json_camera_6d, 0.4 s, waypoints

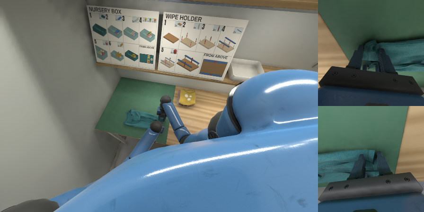R 24 110 902, -11 67 73, 98 21 -5, 32. L 0 180 860, 7 23 97, -89 -42 17, 40. Base. Camera 856, 0 -49 -87
{"right": {"position": [0.024, 0.110, 0.902], "rotation": [0.183, -0.713, 0.677, 0.977, 0.206, -0.047], "gripper": 0.032}, "left": {"position": [0.000, 0.180, 0.860], "rotation": [-0.445, 0.878, -0.175, -0.892, -0.419, 0.168], "gripper": 0.040}, "base": [0.000, 0.000, 0.000]}

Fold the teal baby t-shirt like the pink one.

{"right": {"position": [0.022, 0.110, 0.903], "rotation": [0.183, -0.708, 0.682, 0.977, 0.207, -0.047], "gripper": 0.025}, "left": {"position": [-0.002, 0.180, 0.863], "rotation": [-0.443, 0.880, -0.174, -0.893, -0.414, 0.176], "gripper": 0.029}, "base": [0.000, 0.000, 0.000]}
